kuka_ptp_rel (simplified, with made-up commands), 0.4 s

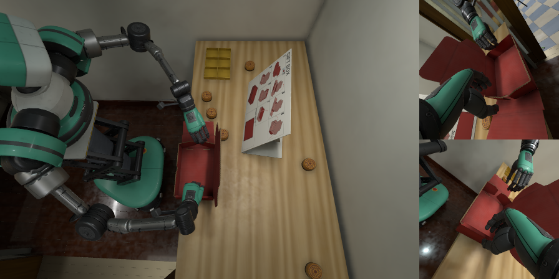R joints 42 38 -13 78 77 -100 -74, 519 -293 864, 1 0 -100, 7 100 0, 24, tips 15 27 124, 21 66 126, 4 66 125, -13 67 121, -27 69 110. L joints 81 33 -84 93 80 -42 -21, 545 -32 892, 23 -8 -97, -24 96 -13, 49, tips 15 -15 125, 21 -78 125, 4 -79 125, -12 -79 122, -27 -81 109. Torso joints 240. Base. Camera 622 -431 1758, -3 40 -92, 100 -1 -3

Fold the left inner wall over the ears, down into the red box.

R: PTP_REL {A1 -0.14, A2 0.11, A3 0.19, A4 0.52, A5 0.04, A6 0.04, A7 0.50}
R: GRIP(7.7)
R: SET_thumb({thumb_x 0.1, thumb_y 4.5, thumb_z 0.0})
R: SET_index({index_x 0.0, index_y -7.6, index_z -0.5})
R: SET_middle({middle_x 0.0, middle_y -5.8, middle_z 0.1})
R: SET_ring({ring_x 0.0, ring_y -4.9, ring_z 0.0})
R: SET_little({little_x -0.2, little_y -7.1, little_z 0.0})
L: PTP_REL {A1 -6.92, A2 15.39, A3 5.53, A4 6.04, A5 16.24, A6 5.74, A7 -13.54}
L: GRIP(52.3)
SET_torso({t1 -1.1})
